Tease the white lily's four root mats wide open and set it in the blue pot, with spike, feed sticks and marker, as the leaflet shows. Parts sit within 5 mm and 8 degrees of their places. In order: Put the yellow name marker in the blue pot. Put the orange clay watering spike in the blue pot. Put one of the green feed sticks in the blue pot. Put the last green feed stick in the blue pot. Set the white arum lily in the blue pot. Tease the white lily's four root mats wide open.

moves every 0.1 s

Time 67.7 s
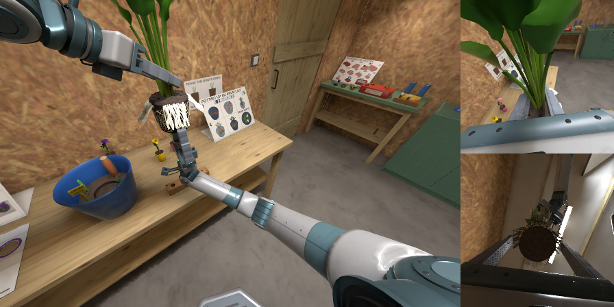C542 R459561351500400500549500413128e535636313 L463537357543556571585500448034e361511268

hold
hold
hold
R502498499
R502493499
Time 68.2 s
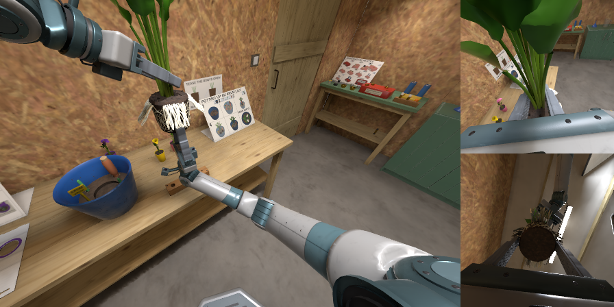C542 R459561351500400501549500413097e535636313 L463537357543556571585500448034e361511267

R502489499
R502485499
R502485498
R502488498
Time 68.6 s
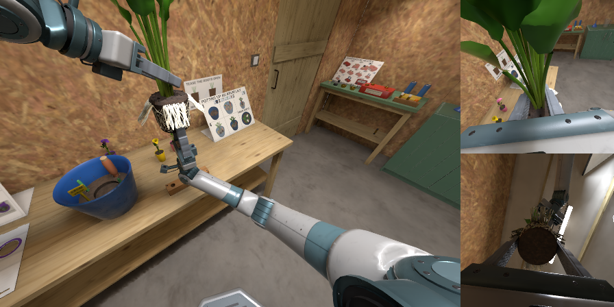C542 R459557351500400501549500413097e535635313 L463537357543556571585500448034e361511267

hold
hold
hold
hold
R501495499500500500531
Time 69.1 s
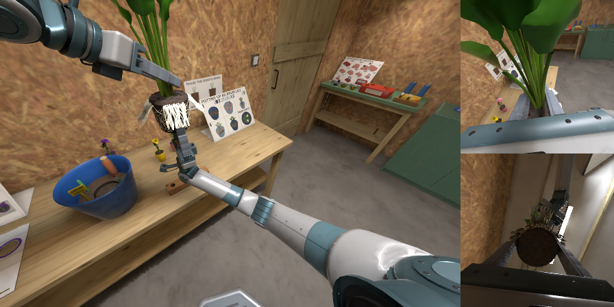C542 R459556351500400501549500413097e535635314 L463537357543556571585500448034e361511267

R501491499
R502486499
R502485499
R502488499e501495505
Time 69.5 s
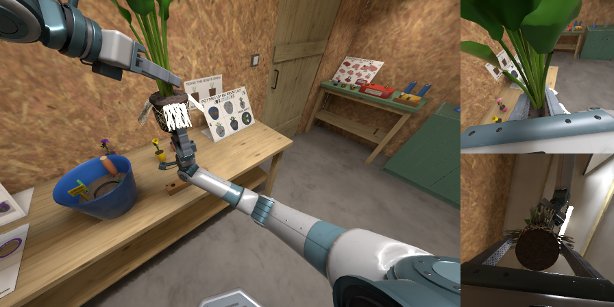C542 R459553351500400501549499413128e535634314 L463536357543556571585500448034e361511267

R502495499
R502508499
R502523499
R502540499
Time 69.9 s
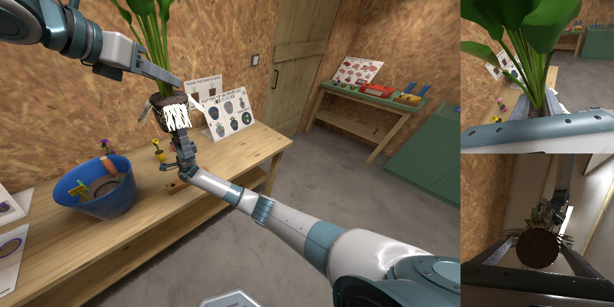C542 R459556351500400501549499413128e536634314 L463537357543556571585500448034e361511267

R501552498e498509488
R501556497e496509488
R501553498e494506490
R502538498
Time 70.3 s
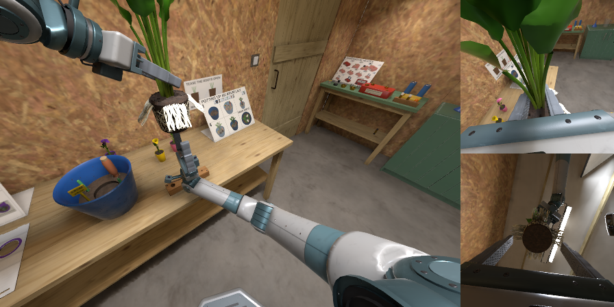C542 R459574351500400501549499413128e535638310 L463537357543556571585500448034e361511268

hold
hold
hold
hold
L492502498500499500500
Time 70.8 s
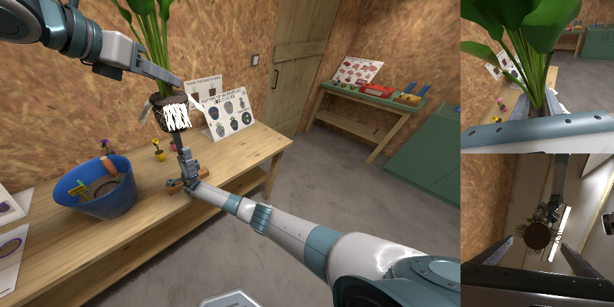C542 R459577351500400501549499413128e534638309 L463537357543556571585500448034e361511268

L480507498500498500500
L465514498500496500500
L454518497500495500500e475522475
L445522497500494500500e472527470
